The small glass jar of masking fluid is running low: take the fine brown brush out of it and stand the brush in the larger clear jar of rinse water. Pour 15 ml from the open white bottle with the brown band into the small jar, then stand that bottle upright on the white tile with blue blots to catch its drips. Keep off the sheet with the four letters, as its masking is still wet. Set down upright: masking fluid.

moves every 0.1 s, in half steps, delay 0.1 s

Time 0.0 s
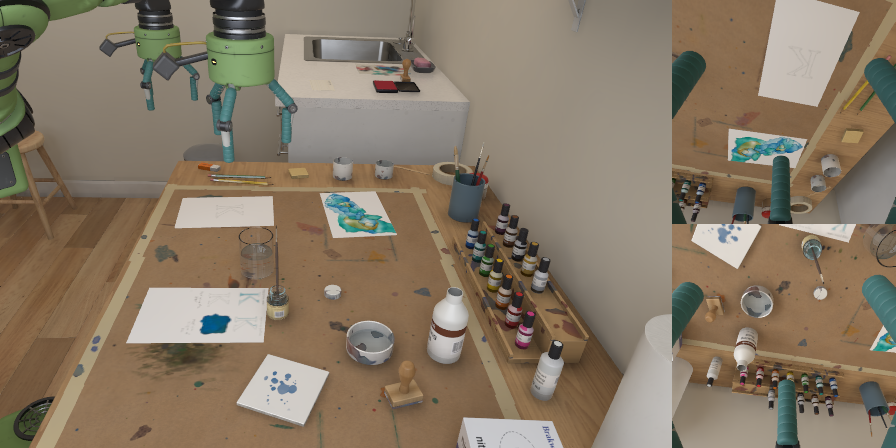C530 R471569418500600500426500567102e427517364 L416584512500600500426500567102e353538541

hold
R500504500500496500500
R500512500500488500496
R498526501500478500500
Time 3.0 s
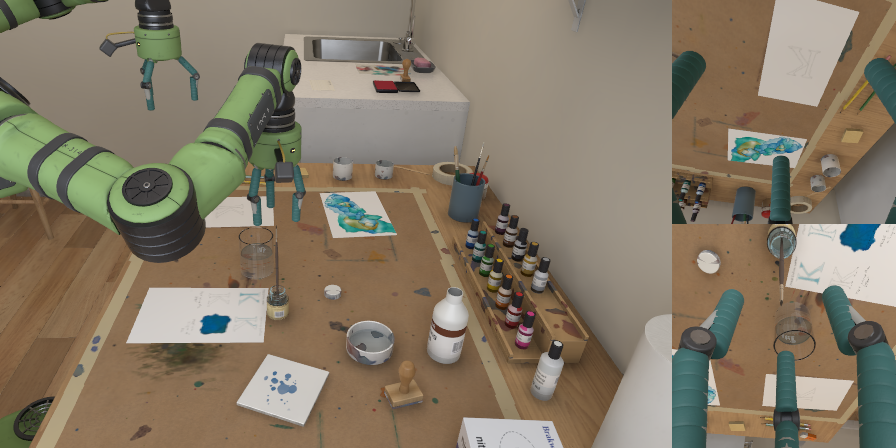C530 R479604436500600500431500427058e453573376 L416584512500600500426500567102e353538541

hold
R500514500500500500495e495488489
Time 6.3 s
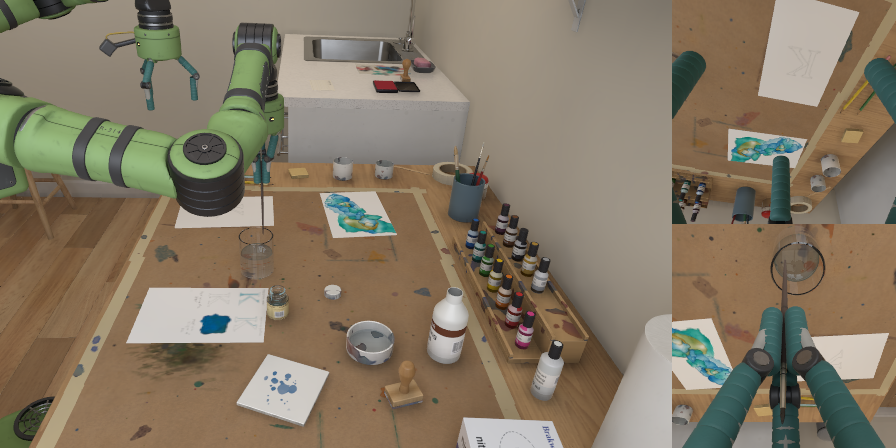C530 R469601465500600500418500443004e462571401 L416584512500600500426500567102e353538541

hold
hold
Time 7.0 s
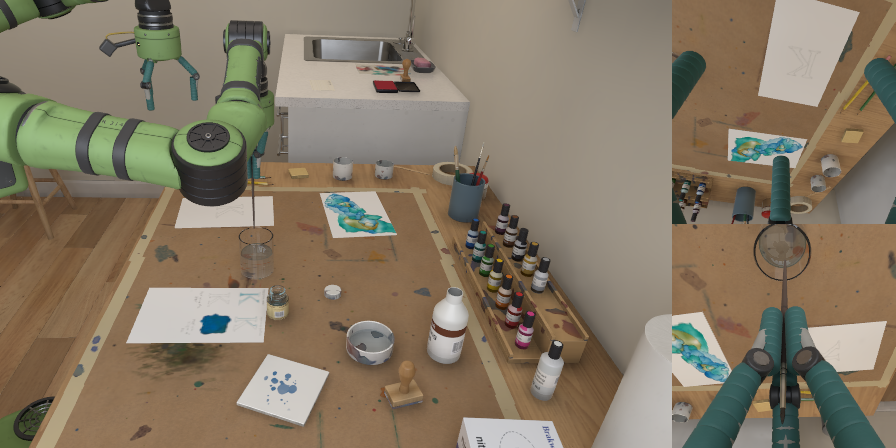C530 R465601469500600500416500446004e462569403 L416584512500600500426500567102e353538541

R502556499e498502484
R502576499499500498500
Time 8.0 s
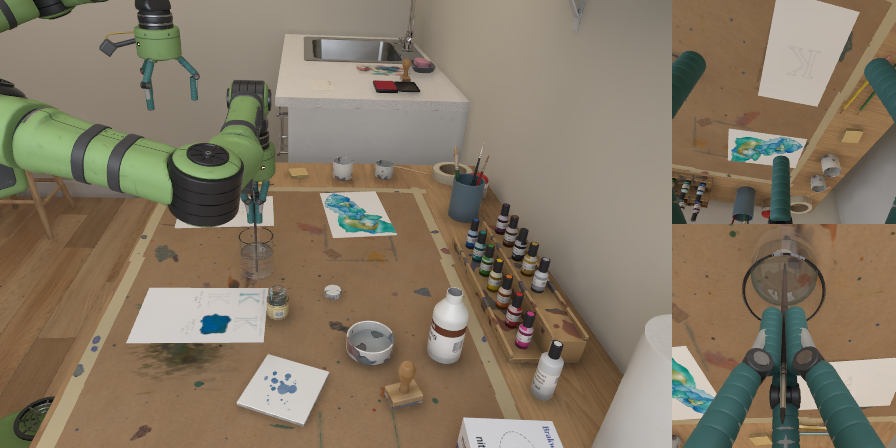C530 R466625469501600500416501446004e461575399 L416584512500600500426500567102e353538541

hold
R499502498500500500532
hold
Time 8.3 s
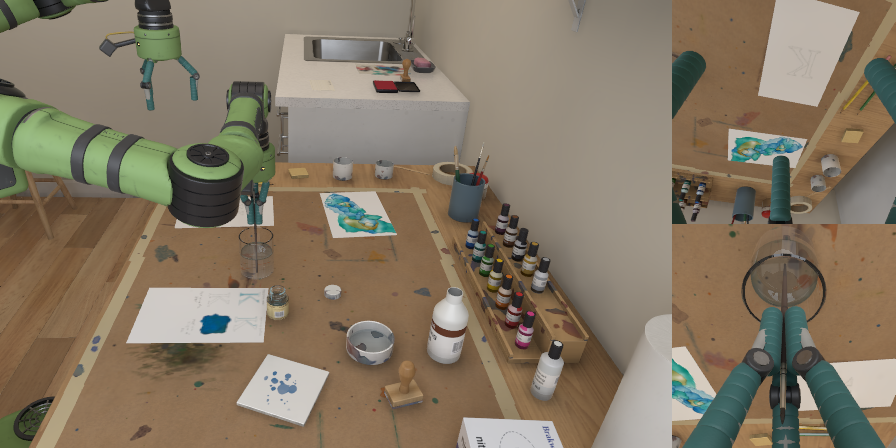C530 R466625469501600500416501446004e461575399 L416584512500600500426500567102e353538541

hold
hold
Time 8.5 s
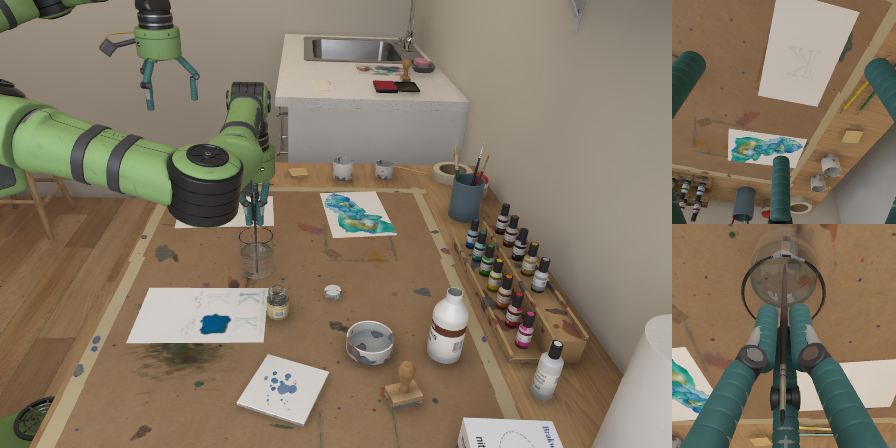C530 R466626468501600500416501446020e461575399 L416584512500600500426500567102e353538541

hold
hold
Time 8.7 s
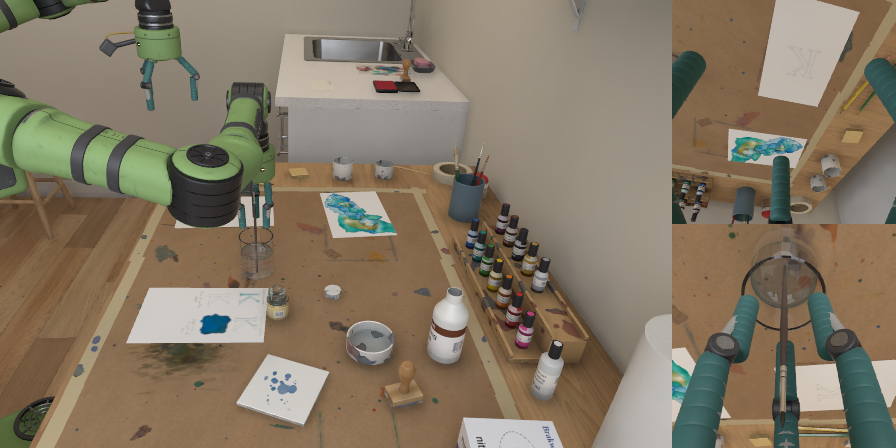C530 R466626468501600500416501446038e461575399 L416584512500600500426500567102e353538541

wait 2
R500480500500500500506
R500456500500500500518
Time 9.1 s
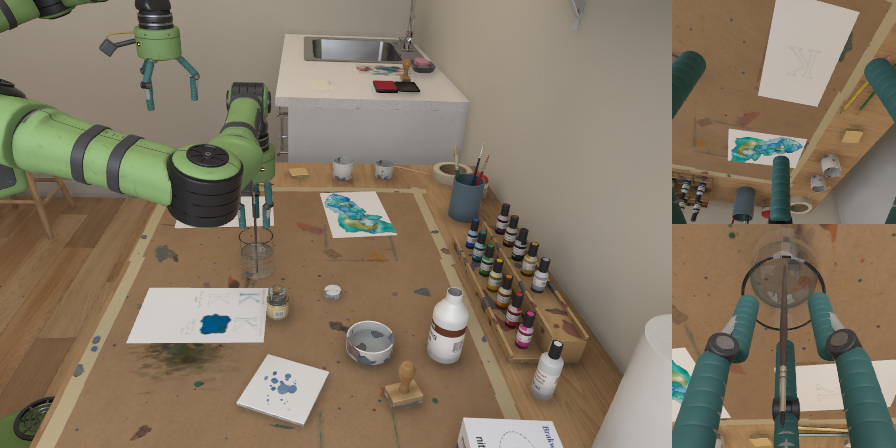C530 R466626468501600500416501446038e461575399 L416584512500600500426500567102e353538541

R499418503
R504396498499500498513
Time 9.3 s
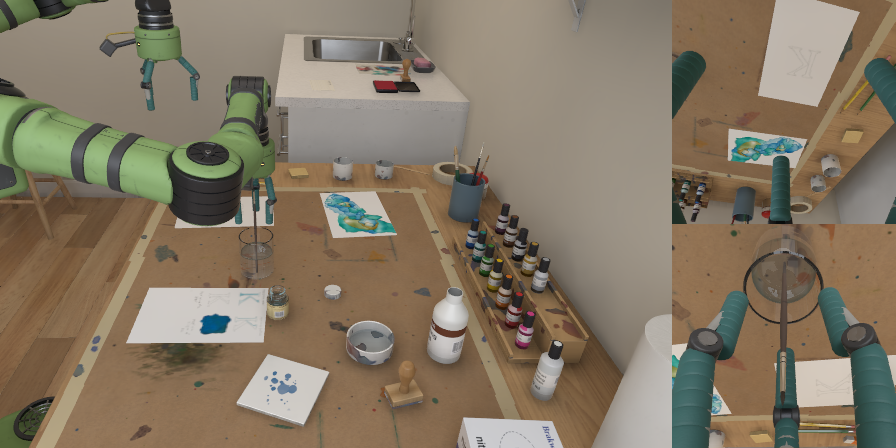C530 R466622468501600500416501446057e461574399 L416584512500600500426500567102e353538541

R527406482495504489500
R557436461493508479503
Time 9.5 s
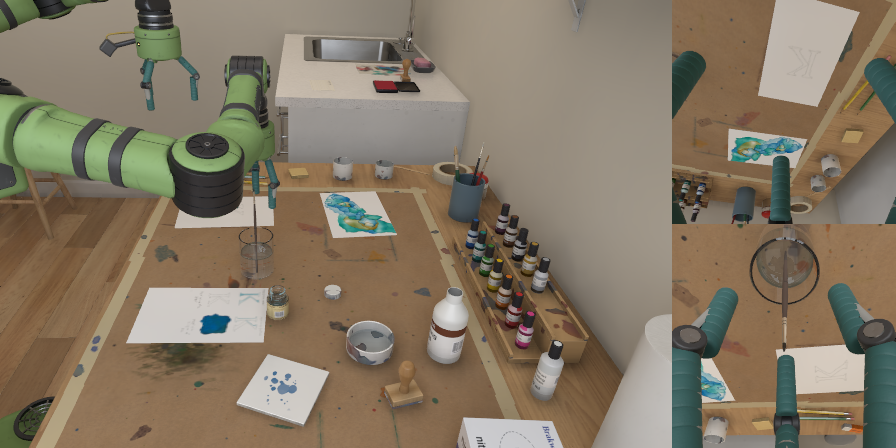C530 R466612468502600500416501446066e462572400 L416584512500600500426500567102e353538541

R588482442489512468500
R607516430488514462503
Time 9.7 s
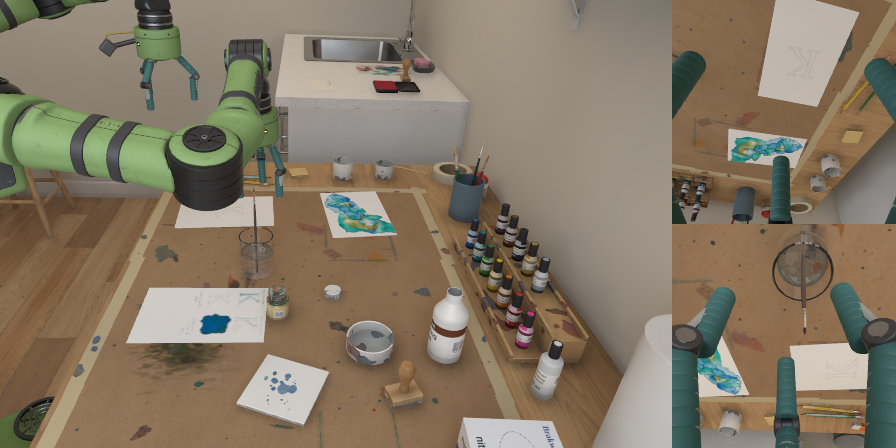C530 R471607465508600498415506448069e462569399 L416584512500600500426500567102e353538541

R615538422486516460500
R615546422487516458504
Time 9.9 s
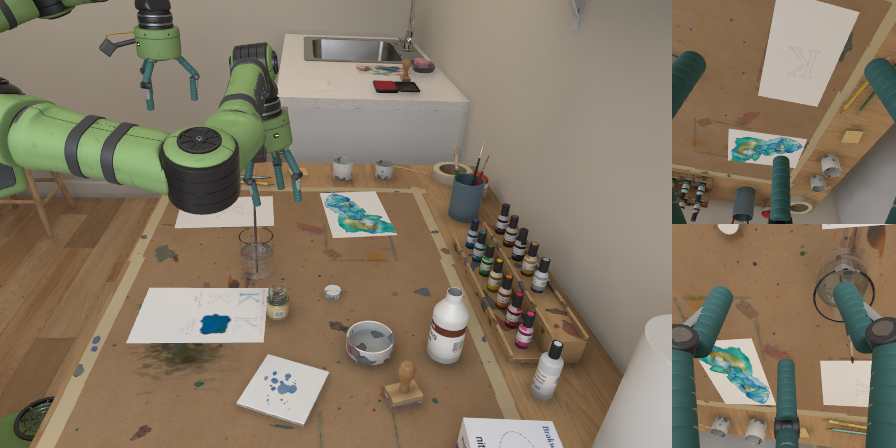C530 R480609459519598493414514451072e461568396 L416584512500600500426500567102e353538541

R611544424486518456500
R607542428485516454503
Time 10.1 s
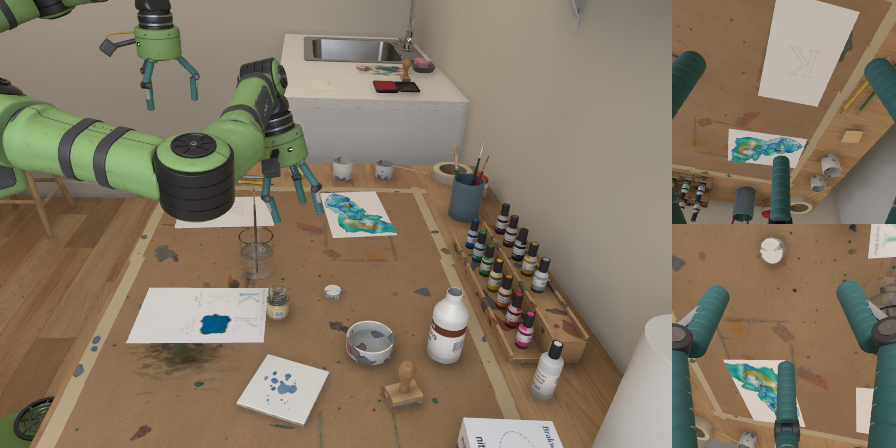C530 R490613452530595488414522455076e460569392 L416584512500600500426500567102e353538541

R599536435485516454500e492500475
R588532442486516456503e495504487
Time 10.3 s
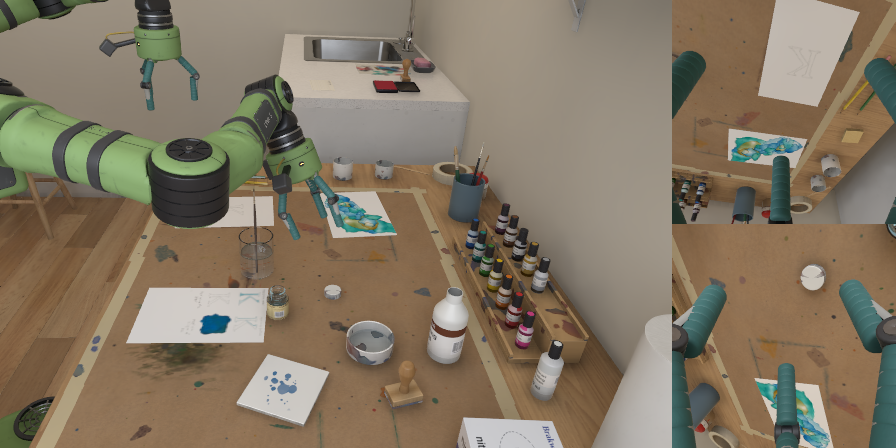C530 R499616446541589483415531458079e459569389 L416584512500600500426500567102e353538541

R577524451486516456500
R567522457485516454503
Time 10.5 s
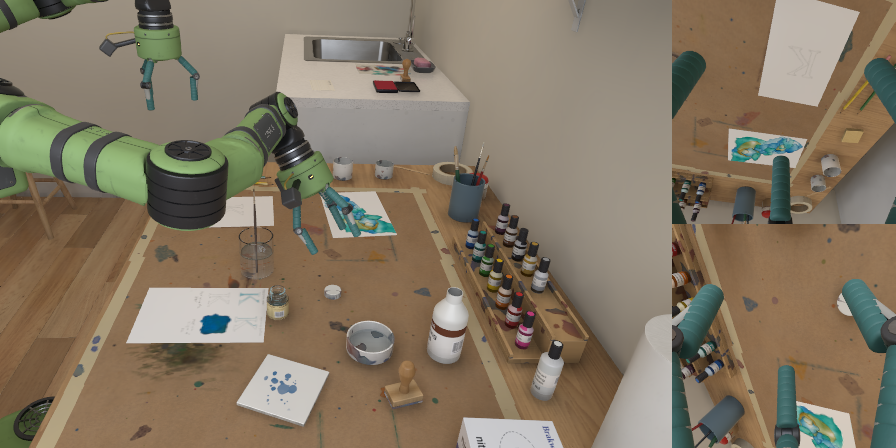C530 R507619441551583477417540461082e459569387 L416584512500600500426500567102e353538541

R559518465487516453500
R555516466487516453503
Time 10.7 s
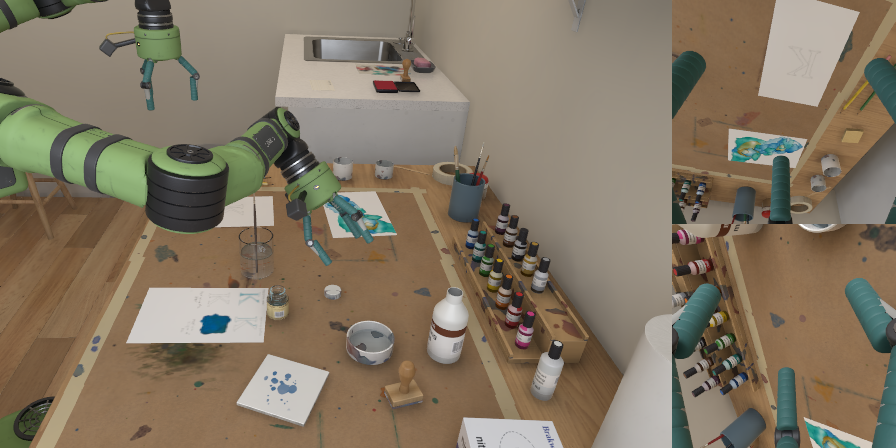C530 R512621438560574471421549463085e458571387 L416584512500600500426500567102e353538541

R553514467486516456500
R553514467486516456503
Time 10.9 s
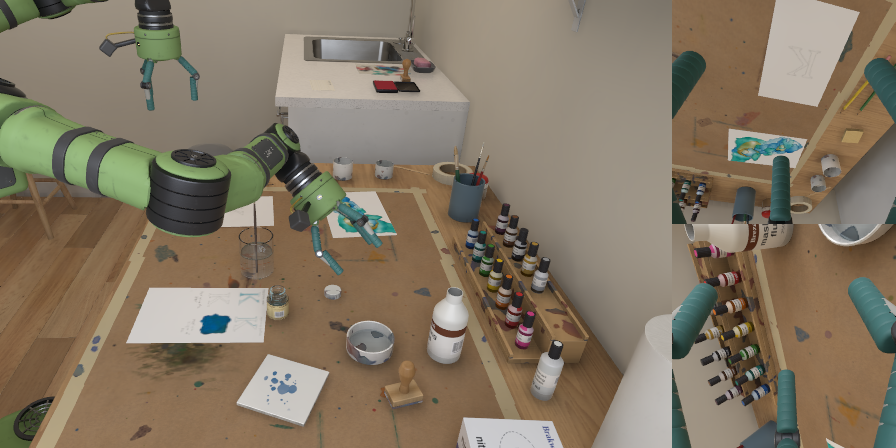C530 R517622435568564465427558465089e458572388 L416584512500600500426500567102e353538541

R552514468486518456500
R555514464485516454500
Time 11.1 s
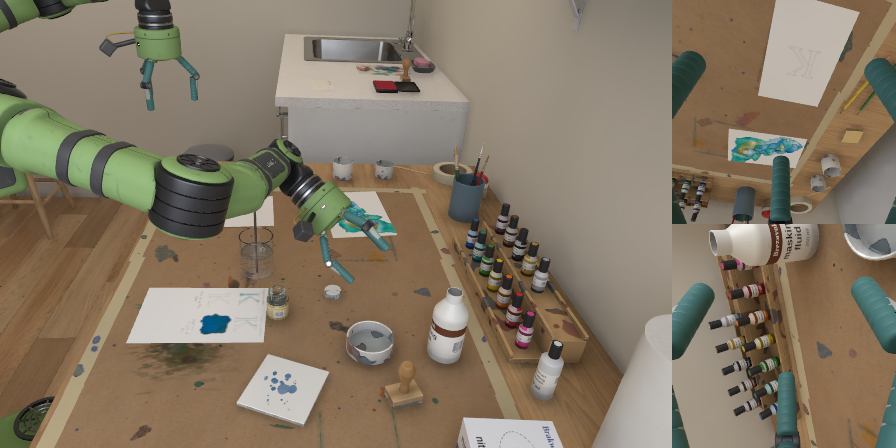C530 R522623432574554459433566465092e459575390 L416584512500600500426500567102e353538541

R562516455486516456500
R568516446488514460500
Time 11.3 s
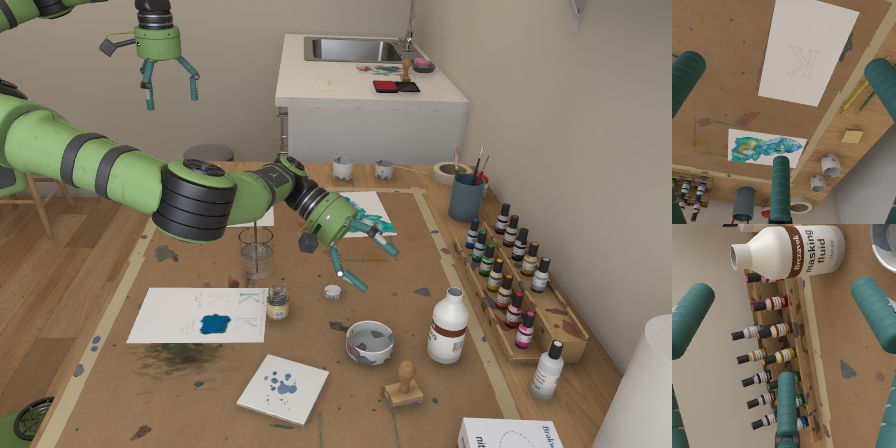C530 R526624429578542453440573466092e459577393 L416584512500600500426500567102e353538541

R562514446491512469500
R550510453493508479503
